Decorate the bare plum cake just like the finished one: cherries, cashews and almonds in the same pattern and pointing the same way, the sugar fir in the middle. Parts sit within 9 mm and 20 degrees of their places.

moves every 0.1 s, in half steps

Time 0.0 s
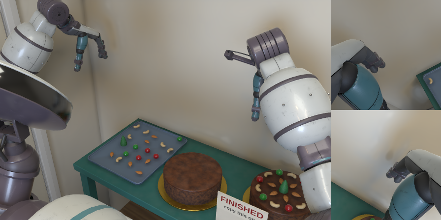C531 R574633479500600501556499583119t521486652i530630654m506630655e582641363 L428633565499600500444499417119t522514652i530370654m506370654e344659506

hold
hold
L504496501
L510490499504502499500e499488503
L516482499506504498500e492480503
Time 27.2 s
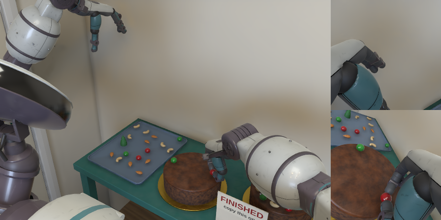C531 R540695473499600505480495598005t524539633i527573635m509555580e585624339 L448610562512598518436521426119t522514652i530370654m506370654e352647511

hold
hold
R501514502
R501526502
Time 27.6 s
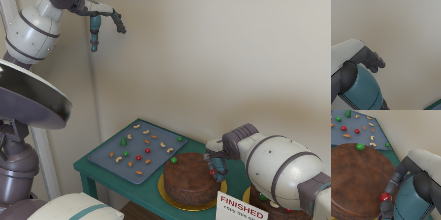C531 R540696473499600505480495598005t524539633i527573635m509555580e585624339 L448610562512598518436521426119t522514652i530370654m506370654e352647511

R501526502
R500516500i500497499
Rt500501500i500499500
Rt500499500i500501500
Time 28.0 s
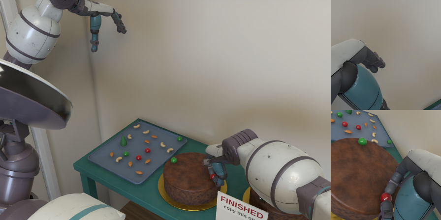C531 R540700473499600505480495598005t524539633i527573635m509555580e586626340 L448610562512598518436521426119t522514652i530370654m506370654e352647511

R500500500
Rt500499500i500501500
Rt500499500i500501500
Rt500496500i499503499
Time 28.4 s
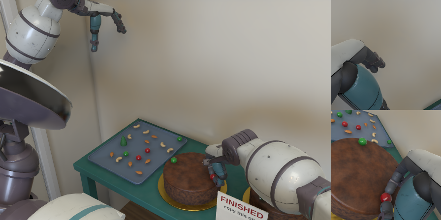C531 R540700473499600505480495598008t524537633i527575635m509555580e586626340 L448610562512598518436521426119t522514652i530370654m506370654e352647511

Rt500496500i499504500
Rt500498500i499505500m500499504
Rt500501500m500500507
R500496500m500500507
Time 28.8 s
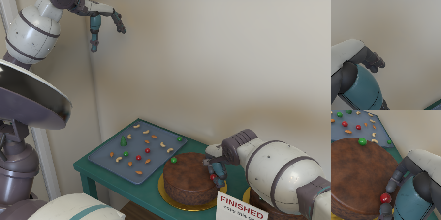C531 R540700473499600505480495598013t524534633i526579635m509555582e586626340 L448610562512598518436521426119t522514652i530370654m506370654e352647511

R500480500m500500507
R495464504t501499500i500502500m500499506e500480500
R472454522e498474526
R445454542m500500502e495474559
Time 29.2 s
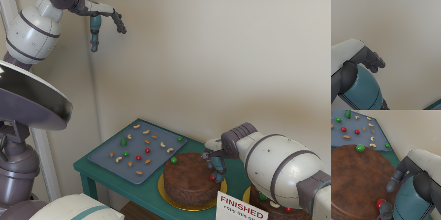C531 R538693475499600505480495598013t524534633i526582635m509554592e585623342 L448610561512598518436521426119t522514652i530370654m506370654e352647511

R426470557e491480584
R416490563e489490591
R413504566e483494599
R413510566e479502600
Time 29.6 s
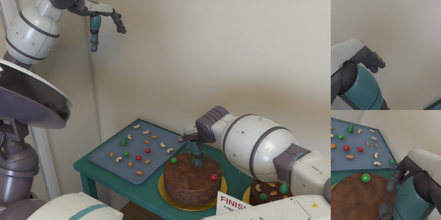C531 R521689488499600504480496598014t525534633i526582635m509554592e583620361 L448610562512598518436521426119t522514652i530370654m506370654e352646511

R414516563e476506597
R414518563e469508600
R416522563e467510594
R415528561e462520593
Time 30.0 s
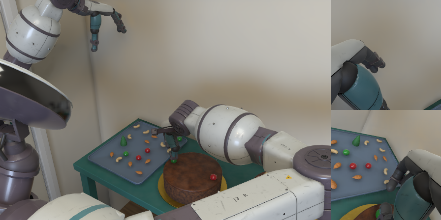C531 R502693502499600504480496598014t525534633i526582635m509554592e576621383 L448610562512598518436521426119t522514652i530370654m506370654e352646511

R417536560e459524590
R418534562e454524588
R421544559e452530582
R426552555e449538579
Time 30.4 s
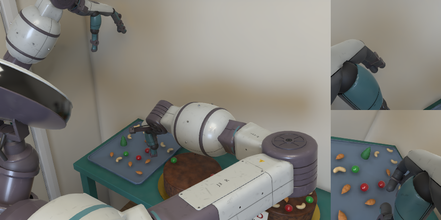C531 R484701515499600504480496598014t525534633i526582635m509554593e566626403 L448610562512598518436521426119t522514652i530370654m506370654e352647511

R444556540e462540555
R465552527e474536534
R487532511
R498512501
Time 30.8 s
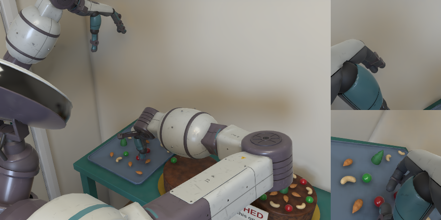C531 R475711522499600504480496598014t525534633i526582635m509554593e559633412 L448610562512598518436521426119t522514652i530370654m506370654e352647511

hold
hold
R494516500
R491532499
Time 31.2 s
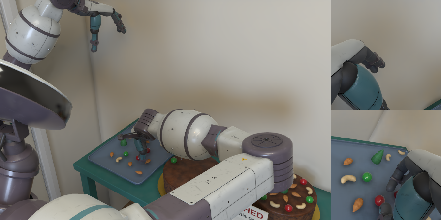C531 R475712521499600505480495598014t525534633i526582635m509554593e559634412 L448610562512598518436521426119t522514652i530370654m506370654e352647511

R494530500
R498514501
R499506498
hold
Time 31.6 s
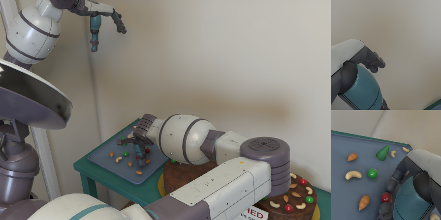C531 R474717521499600505480495598014t525534633i526582635m509554593e558637412 L448610562512598518436521426119t522514652i530370654m506370654e352647511

R500500500
Rt500501500i500498500
Rt499505500i500495500
hold
Rt500504500i501495500
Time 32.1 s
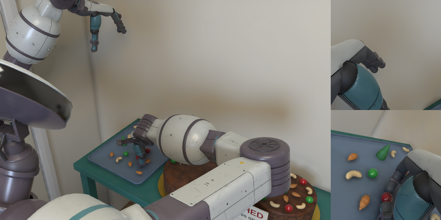C531 R474717521499600505480495598008t524538633i526578635m509554593e558637412 L448610562512598518436521426119t522514652i530370654m506370654e352647511

Ri500495500
Ri500495500
Rt500497500i500500499
Rt500500499i500499499m500500498
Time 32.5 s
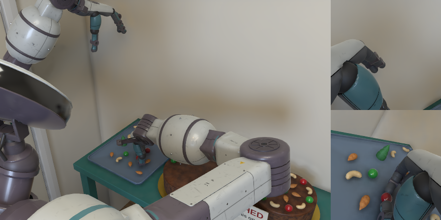C531 R474717521499600505480495598006t524538633i527575636m509554593e558637412 L448610562512598518436521426119t522514652i530370654m506370654e352647511

Rt500501499m500499496
Rt500503499i500497499
Ri500496499m500500496
R500496500t500503500m500500496
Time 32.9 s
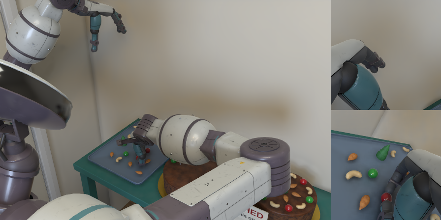C531 R474717521499600505480495598005t524538632i527574635m509553589e558637412 L448610562512598518436521426119t522514652i530370654m506370654e352647511

R500490500m500500496
R500482500t501504499m500500496
R502474495i501497499m500500496
R514464480m500501497e518470479
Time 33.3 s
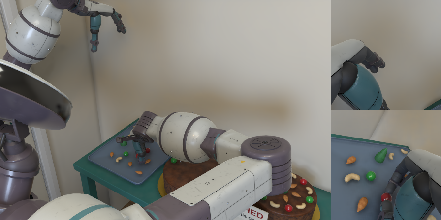C531 R474713521499600505480495598004t524539633i527573635m509554583e559635412 L448610562512598518436521426119t522514652i530370654m506370654e352647511

R529454461m500501498e531462462
R543452441e543464441
R551458427e549470426
R556460424e551472415
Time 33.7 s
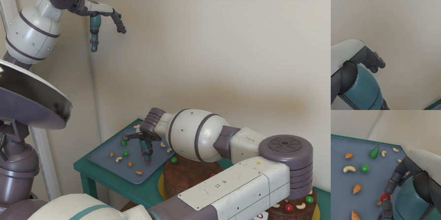C531 R483704510499600505480494598004t524539633i527573635m509555581e568628400 L448610562513598518436522426119t522514652i530370654m506370654e352647511

R555468420e548476412
R555470420e546478406
R557474419e541480404
R559478419e536482401
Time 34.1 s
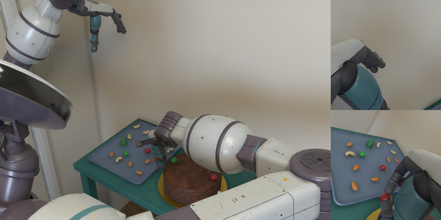C531 R495697492499600506480494598004t524539633i527573635m509555581e577624380 L448610562512598518436521426119t522514652i530370654m506370654e352647511

R557482419e531486400
R548492431e522494416
R538498449e514498436
R521502474
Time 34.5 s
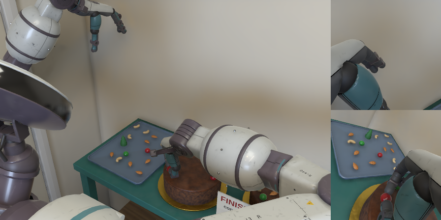C531 R505695477499600506480494598004t524539633i527573635m509555581e583622361 L448610561512598518436521426119t522514652i530370654m506370654e352647511

hold
hold
hold
hold
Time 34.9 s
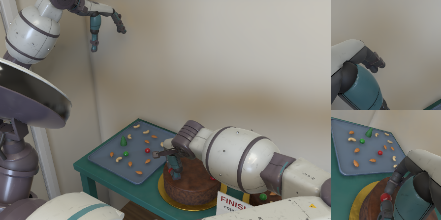C531 R506695477499600505480495598004t524539633i527573635m509555581e583622360 L448610562512598518436521426119t522514652i530370654m506370654e351646511

hold
R502514499
R503526501
R501524502
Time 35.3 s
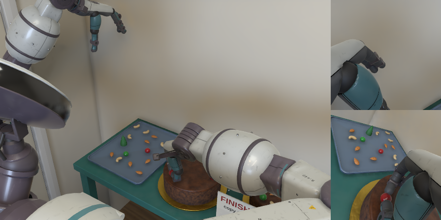C531 R506698477499600505480495598004t524539633i527573635m509555581e583624360 L448610562512598518436521426119t522514652i530370654m506370654e351646511

R501514502t500502499i500497499
R500508500t500501500i500499500
Rt500499500i500501500
hold
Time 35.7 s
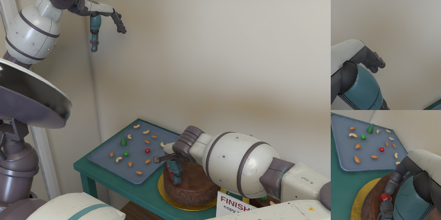C531 R506700477499600505480495598005t524539633i527573635m509555581e583625360 L448610562512598518436521426119t522514652i530370654m506370654e351646511

Rt500499500i500501500
Rt500498500i500501500
Rt500496500i500504500
Rt500495500
Rt500498500i499505500m500500503
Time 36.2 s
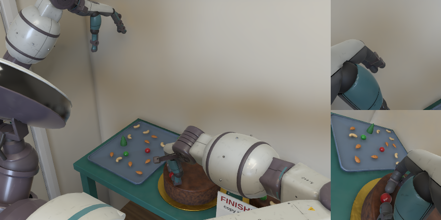C531 R506700477499600505480495598011t524535633i527577635m509555581e583625360 L448610562512598518436521426119t522514652i530370654m506370654e351646511

Rm500500507
R500496500t500502500m500500508
R500482500500498500500m500500507
R495468504500496500500t500499501i499502500m500500505
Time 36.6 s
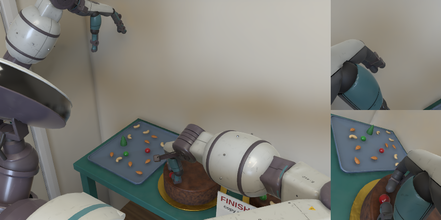C531 R506697477499600505479495598012t524535633i526580635m509554590e583625360 L448610562512598518436521426119t522514652i530370654m506370654e351646511

R476468527500488500500e490474537
R453480554500476500500t500498500e480474572
R439498574500470500500t500499500i500501500m500500501e473486594
R434510580500468500500e467498600
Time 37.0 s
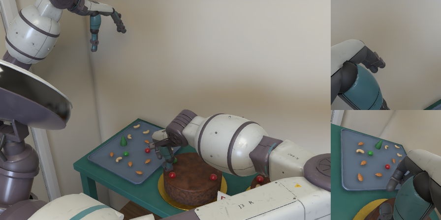C531 R498694487498600505465495594014t524534633i526582635m509554592e580620373 L448610561512598518436522426119t522514652i530370654m506370654e352647511

R434522578500468500500e464512599
R435520577503468501500e460510594
R436528573501470502500
R437526576503470501500
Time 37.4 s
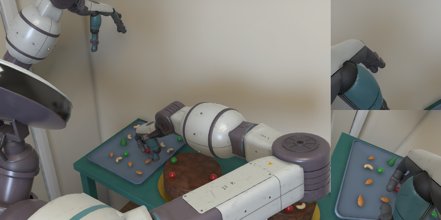C531 R482699505497600504442496581015t524534633i526583635m509554593e571622394 L448610562512598518436521426119t522514652i530370654m506370654e352647511

R435534575500468500500
R435534575500468500500e441546588
R437534575503468501500e437550583
R440534571503470501500e438554572
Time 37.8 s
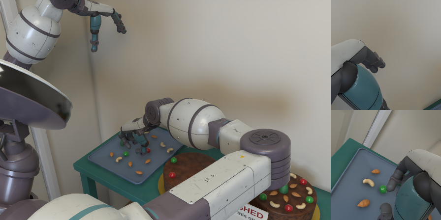C531 R468706522496600502424495565015t524534633i526583635m509554593e558632413 L448610562512598518436521426119t522514652i530370654m506370654e352647511

R450534557502474499500
R462530543502480499500
R481518524
R496506506502498499500
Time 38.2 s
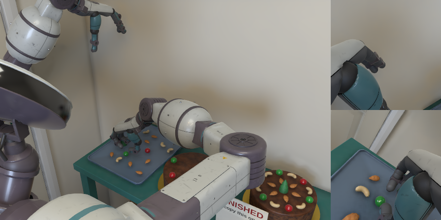C531 R461712529496600502417496555015t524534633i526583635m509554593e548642424 L448610562512598518436521426119t522514652i530370654m506370654e352647511

hold
hold
R497516497
R494530496
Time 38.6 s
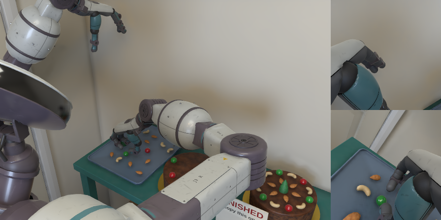C531 R460714529496600503417495555015t524534633i526583635m509554593e548642423 L448610562512598518436521426119t522514652i530370654m506370654e352647511

R497530497
R499516498
hold
hold
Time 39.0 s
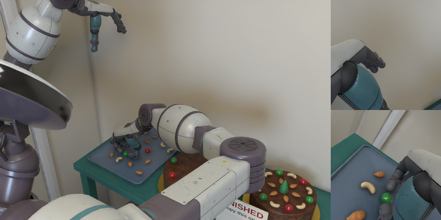C531 R460717528496600503417495555015t524534633i526583635m509554593e547645423 L448610562512598518436521426119t522514652i530370654m506370654e352647511

R500500500t500502500i500498500
Rt500505500i500495500
hold
Ri501495500
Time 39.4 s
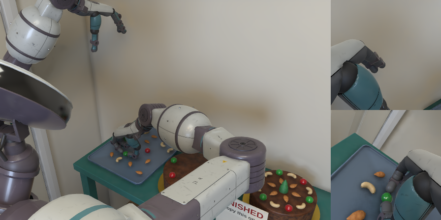C531 R460717528496600503417495555008t524538633i526578636m509554593e548645423 L448610562512598518436521426119t522514652i530370654m506370654e352647511

Ri501495500
Rt500501500i501495500
Rt500498500i500498500
Rt500499499i500499499m500500499
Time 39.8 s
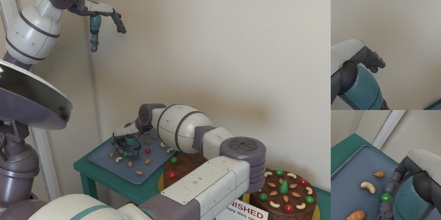C531 R460717528496600503417495555007t524537634i527575636m509554593e548645423 L448610562512598518436521426119t522514652i530370654m506370654e352647511

Rt500502498i500498498m500499496
hold
Rt501504499i501497499m500500496
R500496500m500500496e502490499
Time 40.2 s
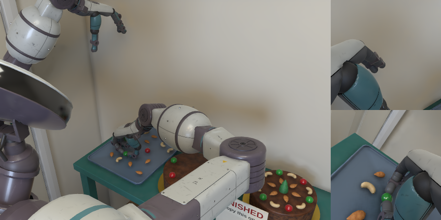C531 R460717528496600503417495555005t524538632i527574635m509554589e548645423 L448610562512598518436521426119t522514652i530370654m506370654e352647511

R500490500m500500496
R500482500500498500500i500497499m500500496
R503474497t500503499m500500496
R516460484500494500500i500496499
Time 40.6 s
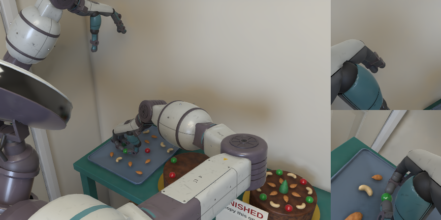C531 R461712528496600503416495554005t524539633i527573635m509554583e548642423 L448610562512598518436521426119t522514652i530370654m506370654e352647511

R531450468500490500500m500501497
R549450452500486500500e544480455
R559456438498484501500e551482445
R567462431498484501500e553492438
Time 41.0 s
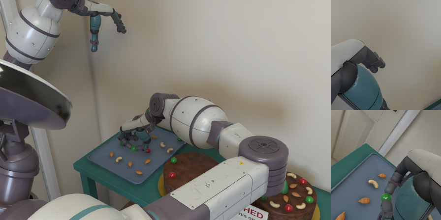C531 R471702517496600503411495545005t524539633i527573635m509555581e557638414 L448610562512598518436521426119t522514652i530370654m506370654e352647511

R568468428498482501500e551498434
R568474428498482501500e549496433
R568478428498484501500e546494431
R570480427498484501500e542498431
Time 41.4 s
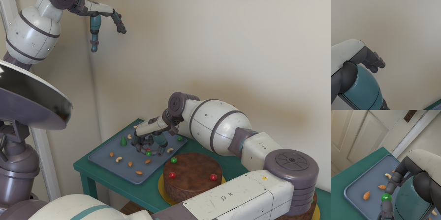C531 R486696501496600503406495534005t524539633i527573635m509555581e568637399 L448610562512598518436521426119t522514652i530370654m506370654e352647511

R572480427496482501500e537502430
R571484425496482501500e535502429
R571490425497484499500e533500430
R572492427497484499500e529500431
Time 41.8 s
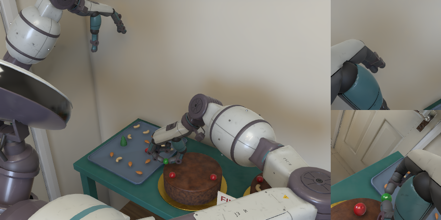C531 R501693485496600503403495522005t524539633i527573635m509555581e576637383 L448610562512598518436521426119t522514652i530370654m506370654e352647511

R572494427498482501500e525500432
R571496425498482501500e523500431
R568504428496484499500e520502434
R558512440497486499500e513504447
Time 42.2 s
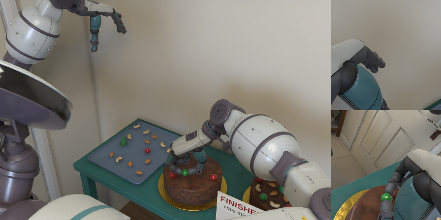C531 R515692471495600502401495511005t524539633i527573635m509555581e581638367 L448610562512598518436521426119t522514652i530370654m506370654e352647511

R541520459498490501500e507508466
R522516478498494501500
hold
hold
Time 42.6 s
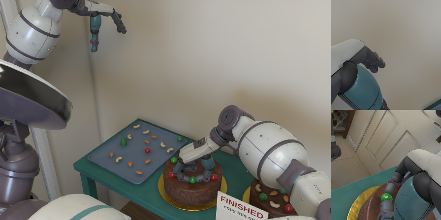C531 R520695465495600501400494506005t524539633i527573635m509555581e583639362 L448610562512598518436521426119t522514652i530370654m506370654e352647511

R498500501497500499500
hold
R500502500
R500512500
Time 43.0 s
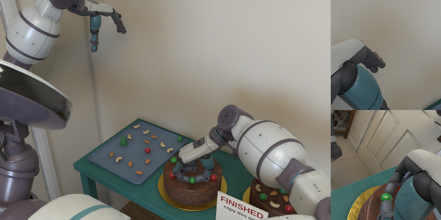C531 R520695465495600500400495506005t524539633i527573635m509555581e583639362 L448610562512598518436521426119t522514652i530370654m506370654e352647511

R498524501
R498524501
R500514500i500497499
R500506500t500501500i500499500
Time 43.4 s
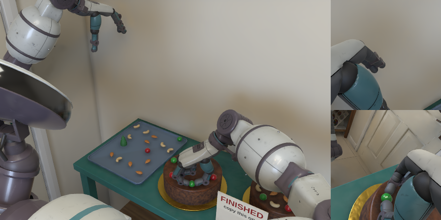C531 R520699465495600500400495506005t524539633i527573636m509555581e582641363 L448610562512598518436521426119t522514652i530370654m506370654e352647511

Rt500499500i500501500
hold
Rt500499500
Rt500499500i500501500
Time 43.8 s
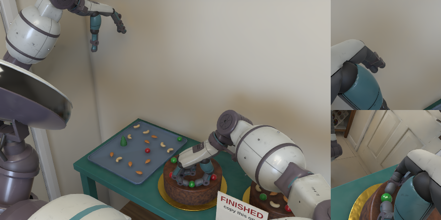C531 R520700465495600500400495506007t524537633i527574636m509555581e582641363 L448610562512598518436521426119t522514652i530370654m506370654e352647511

Rt500496500i499503499
Rt500495500i499505500
Rt500497500i499505500m500500502
Rt500501500m500499507
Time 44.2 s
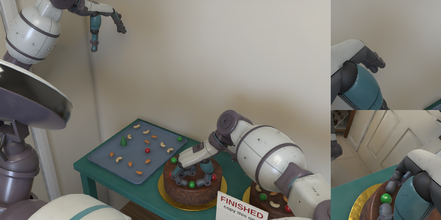C531 R520700465495600500400495506014t524533633i526579636m509555582e582641363 L448610562512598518436521426119t522514652i530370654m506370654e352647511

R500498500i500502500m500499509
R500484500t500502500m500500507
R495470504m500500505
R472468524500496500500m500500503e494482532
